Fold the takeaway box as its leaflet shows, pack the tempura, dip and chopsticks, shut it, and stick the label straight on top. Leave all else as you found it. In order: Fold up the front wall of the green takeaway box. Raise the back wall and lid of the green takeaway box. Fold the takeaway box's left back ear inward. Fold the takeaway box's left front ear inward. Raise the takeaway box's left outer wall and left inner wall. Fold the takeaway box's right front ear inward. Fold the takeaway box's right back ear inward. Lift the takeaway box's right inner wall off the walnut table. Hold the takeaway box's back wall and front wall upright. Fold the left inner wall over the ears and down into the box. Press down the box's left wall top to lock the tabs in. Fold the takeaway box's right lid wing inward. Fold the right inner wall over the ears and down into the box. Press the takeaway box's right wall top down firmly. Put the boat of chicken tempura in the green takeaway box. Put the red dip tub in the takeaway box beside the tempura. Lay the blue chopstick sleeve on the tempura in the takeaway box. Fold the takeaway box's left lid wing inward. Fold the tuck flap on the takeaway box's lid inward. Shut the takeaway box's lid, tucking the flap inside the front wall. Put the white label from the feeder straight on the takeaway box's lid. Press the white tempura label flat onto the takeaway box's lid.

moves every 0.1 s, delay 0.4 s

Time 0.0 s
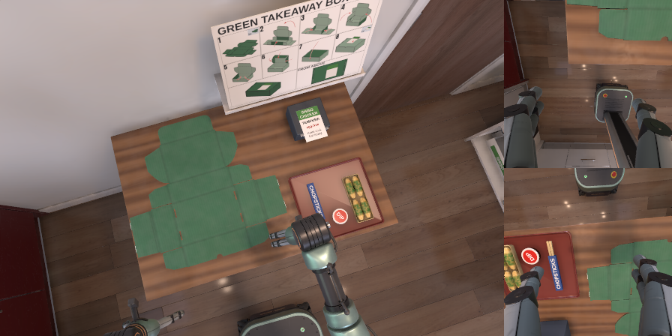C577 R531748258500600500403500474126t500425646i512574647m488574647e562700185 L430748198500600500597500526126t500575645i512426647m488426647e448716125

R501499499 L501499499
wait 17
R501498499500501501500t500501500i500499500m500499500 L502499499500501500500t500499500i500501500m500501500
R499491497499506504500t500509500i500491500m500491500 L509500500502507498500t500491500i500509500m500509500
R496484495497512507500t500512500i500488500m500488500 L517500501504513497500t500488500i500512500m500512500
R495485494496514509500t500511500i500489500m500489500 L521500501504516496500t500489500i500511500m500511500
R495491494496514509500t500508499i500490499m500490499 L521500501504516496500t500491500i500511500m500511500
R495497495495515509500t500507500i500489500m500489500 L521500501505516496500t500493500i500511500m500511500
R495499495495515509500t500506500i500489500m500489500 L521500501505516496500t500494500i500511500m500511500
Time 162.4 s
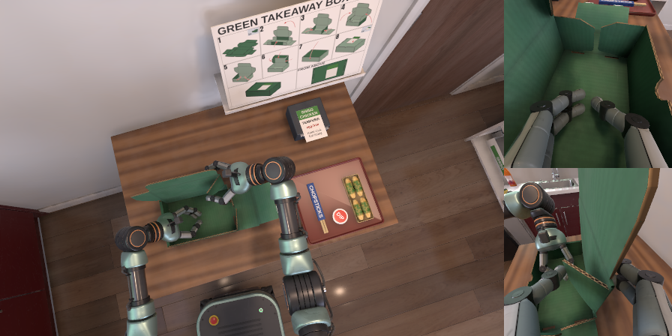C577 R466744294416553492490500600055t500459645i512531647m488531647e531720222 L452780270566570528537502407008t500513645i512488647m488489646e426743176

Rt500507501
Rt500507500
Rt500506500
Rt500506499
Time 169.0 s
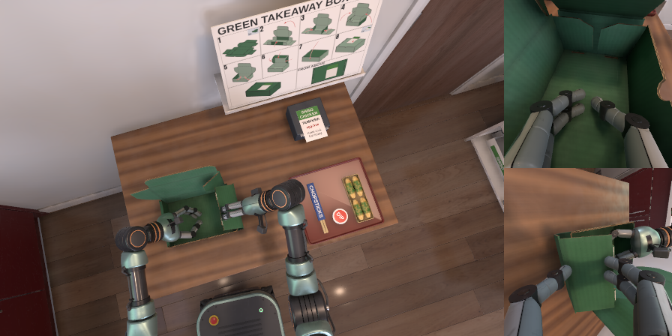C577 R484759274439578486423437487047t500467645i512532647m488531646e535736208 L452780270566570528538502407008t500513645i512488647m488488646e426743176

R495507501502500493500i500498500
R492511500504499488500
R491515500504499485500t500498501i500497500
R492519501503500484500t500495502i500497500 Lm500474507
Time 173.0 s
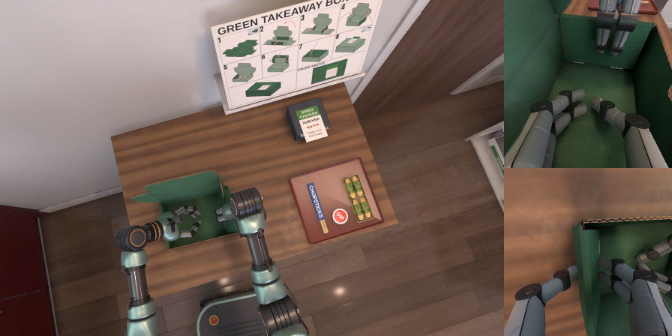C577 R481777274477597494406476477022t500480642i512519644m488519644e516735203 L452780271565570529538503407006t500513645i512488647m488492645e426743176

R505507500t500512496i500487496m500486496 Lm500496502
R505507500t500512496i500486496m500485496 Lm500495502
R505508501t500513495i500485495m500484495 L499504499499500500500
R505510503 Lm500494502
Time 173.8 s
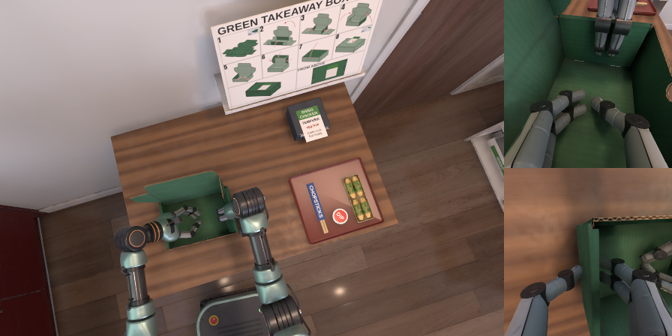C577 R482778275476597494406475477017t500486642i512520645m488520645e518736203 L451780271566570529538503407007t500513645i512488647m488490646e426743176

R505510503499501502500t500516492i500481494m500480493
R505510503498501506500
R505509503497500509500
R505509503497500510500 Lm500496502
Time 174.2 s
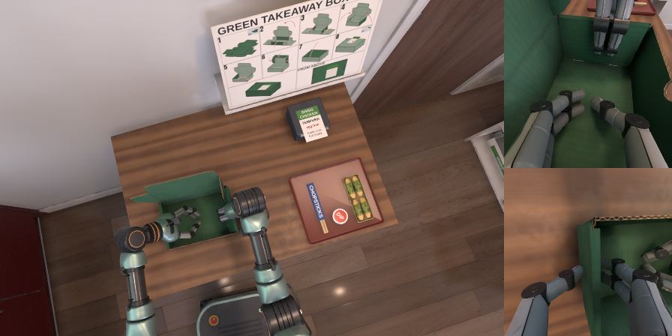C577 R482778275475597494406475476017t500486642i512521645m488521645e518735204 L451780270566570529538503407008t500513645i512488647m488488646e426743176

R505508503497501511500
R504508503497501510500 Lm500496502
R503507503498501507500
R503506502499501503500
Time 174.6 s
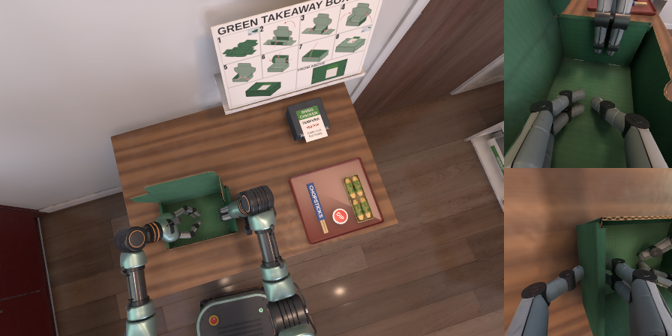C577 R482778275465593491410464477016t500488640i512521645m488521645e522736205 L451780270565570529538503407008t500513645i512488647m488488646e426743176

hold
Rt500512496i500478492m500477492
hold
hold
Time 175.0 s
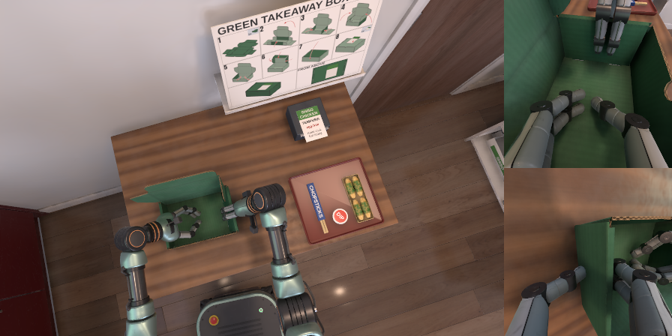C577 R483779275453588488415452479016t500490639i512523646m488523646e528737206 L451780271565570529538503407008t500513645i512488647m488488646e426743176

R502504502t500511496i500480493m500479493
R501504501500500499500t500505498i500491497m500490497
R500505500501500493500t500499500i500501500m500500499
R499506498501501487500t500498500i500501500m500502500
R497507496502501484500 Lm500495503
R497505496502501485500i500499500m500499500
R498502496501501490500
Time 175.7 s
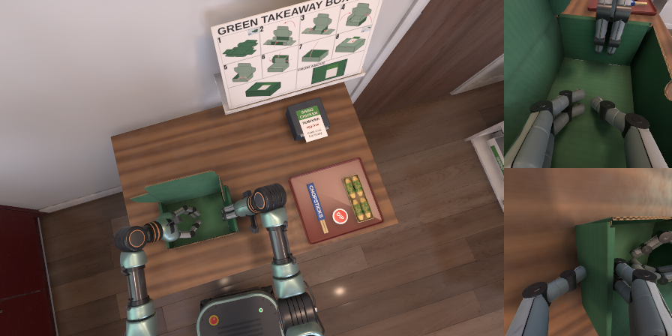C577 R483779275453588488415452479016t500490640i512523646m488523647e528737206 L451780271565570529538503407008t500513645i512488647m488488646e426743176

Rm500498500
R500501498i500498500m500497500 Lm500493503
Rt500494505i500496499m500496499 L501504499
Rt500504501i500487497m500487497 Lm500492503
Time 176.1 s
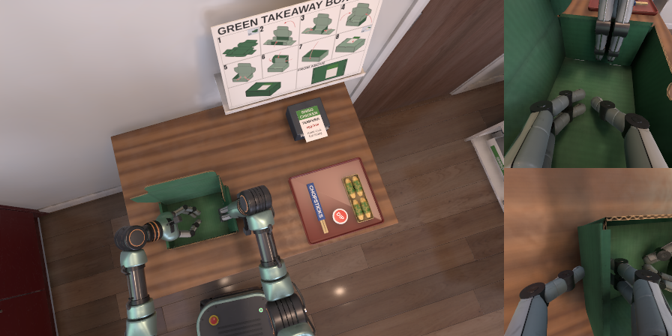C577 R482780275471595491407470479022t500487640i512526647m488527647e521736204 L451780271565570529538503407007t500513645i512488647m488490646e426743176

Rt500515495i500480494m500480494
Rt500522489i500480493m500480493
Rt500524488i500480493m500480493
Lm500491503
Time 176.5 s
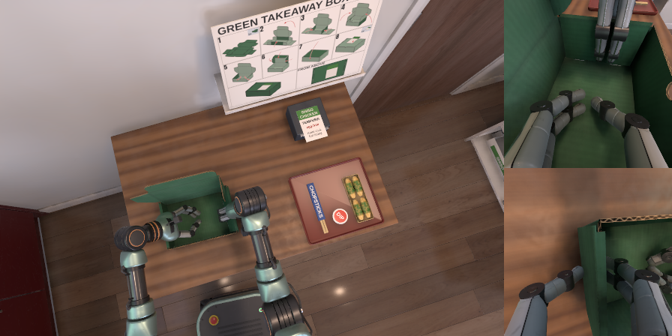C577 R482781274475596492406474479023t500486641i512526647m488527647e519736204 L451780271565570529538503407007t500513645i512488647m488489646e426743176

hold
hold
R500500499500500501500
R500499499499500505500t500522488m500482495 Lm500490503
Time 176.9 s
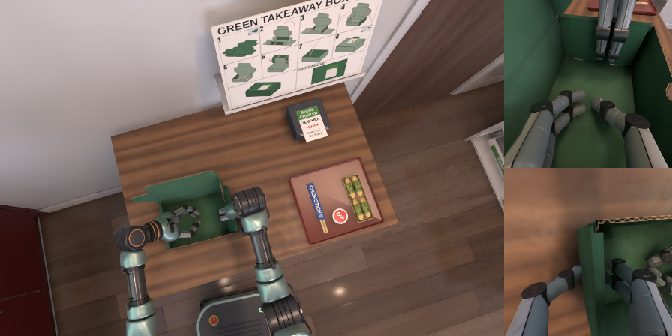C577 R482781274475596492406474479019t500486643i512522646m488523646e519736203 L451780271565570529538503407007t500513645i512488647m488489646e426743176

R501499499498500508500
R501499499498500510500t500523487i500484495m500484495
R500498499498500511500
R499497499497499512500 Lm500489504
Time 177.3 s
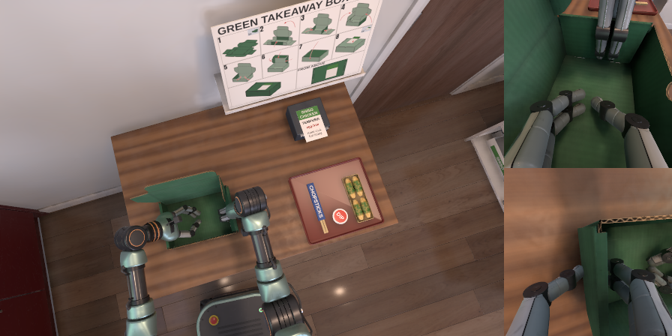C577 R482781274474596492406473479015t500487642i512519645m488520645e519736203 L451780271565570529538503407007t500513645i512488647m488489646e426743176

R499497500498499511500
R498496500499500507500t500522487i500486495m500486495
hold
hold
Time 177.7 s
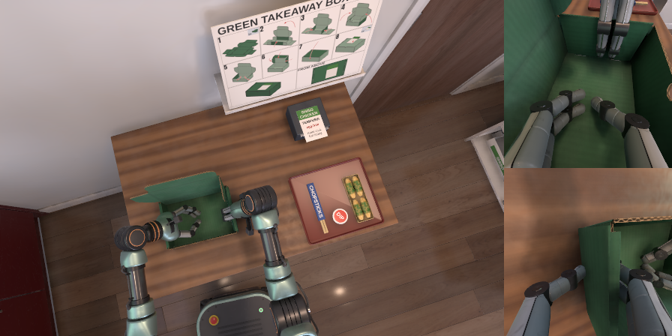C577 R483781274462592489410461480009t500490642i512516645m488517645e525737204 L451780271565570529538503407008t500513645i512488647m488489646e426743176

R498496500
hold
Lm500492503
Rt500519490i500488497m500489497 L501502498t500505500i500495500m500487503
